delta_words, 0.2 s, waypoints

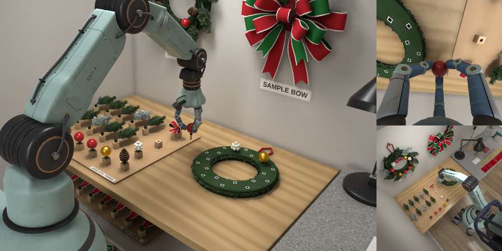R 30 577 1191, 3 100 5, -45 -3 89, 28, tips 0 -22 146, 20 12 146, -19 11 146. Base. Camera 690, 1 43 90, 100 -3 0

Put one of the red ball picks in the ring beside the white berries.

R right 56 down 2 near 15 ccw 1 close 15t500522489i473484483m528483482 B500500500
